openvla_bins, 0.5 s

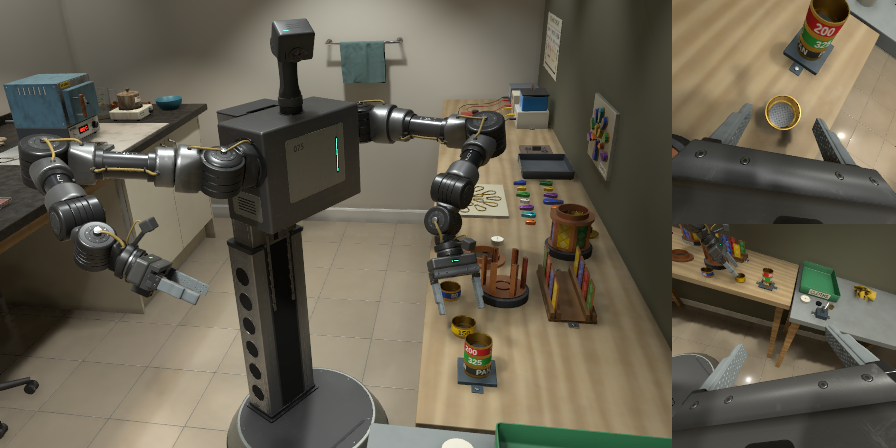R -264 131 1104, 90 42 8, 7 2 -100, 110. L 295 195 1364, 16 96 -21, -98 13 -16, 85. Base. Camera 1673, -5 -91 -42

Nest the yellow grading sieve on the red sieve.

128 128 128 128 128 128 255 132 152 127 128 128 128 197 128 128 128
